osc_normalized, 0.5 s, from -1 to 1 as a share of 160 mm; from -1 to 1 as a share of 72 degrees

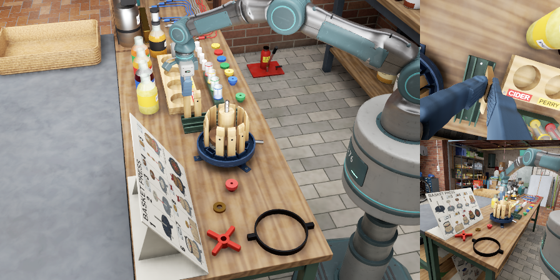R 670 -398 136, 0 0 -100, 11 -99 0, 6. Camera 700 940 1034, -7 -76 -65, -100 9 -1

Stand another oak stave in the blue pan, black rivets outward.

[0.238, 0.328, 0.437, -0.009, -0.004, 0.317, 1.00]
